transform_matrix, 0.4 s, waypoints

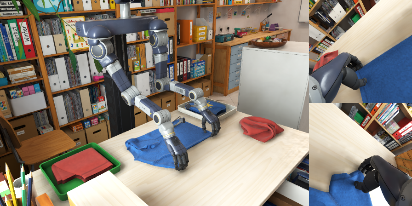R 621 -167 15, 0 -1 -100, 99 -15 0, 36, tips 15 21 124, 21 72 125, 4 72 125, -12 73 122, -28 75 109. L 548 165 15, 0 -1 -100, -100 2 0, 35, tips 14 -21 124, 21 -71 126, 4 -71 125, -13 -72 121, -27 -74 110. Base. Camera 1251 -853 717, -70 61 -38, 67 74 -5
right matrix: 0.152 0.988 -0.002 0.621 0.988 -0.152 -0.006 -0.167 -0.006 -0.001 -1.000 0.015; gripper: 0.036; thumb: 0.015 0.021 0.124; index: 0.021 0.072 0.125; middle: 0.004 0.072 0.125; ring: -0.012 0.073 0.122; little: -0.028 0.075 0.109
left matrix: -0.021 -1.000 0.003 0.548 -1.000 0.021 -0.007 0.165 0.007 -0.003 -1.000 0.015; gripper: 0.035; thumb: 0.014 -0.021 0.124; index: 0.021 -0.071 0.126; middle: 0.004 -0.071 0.125; ring: -0.013 -0.072 0.121; little: -0.027 -0.074 0.110
base: 0.000 0.000 0.000

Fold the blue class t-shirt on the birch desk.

right matrix: 0.153 0.988 -0.003 0.621 0.988 -0.153 -0.008 -0.167 -0.008 -0.001 -1.000 0.013; gripper: 0.019; thumb: 0.015 0.029 0.125; index: 0.021 0.063 0.126; middle: 0.004 0.063 0.125; ring: -0.012 0.064 0.122; little: -0.028 0.067 0.109
left matrix: -0.022 -1.000 0.002 0.548 -1.000 0.022 -0.007 0.166 0.007 -0.002 -1.000 0.011; gripper: 0.020; thumb: 0.015 -0.028 0.124; index: 0.021 -0.061 0.126; middle: 0.004 -0.063 0.125; ring: -0.013 -0.063 0.121; little: -0.028 -0.066 0.110
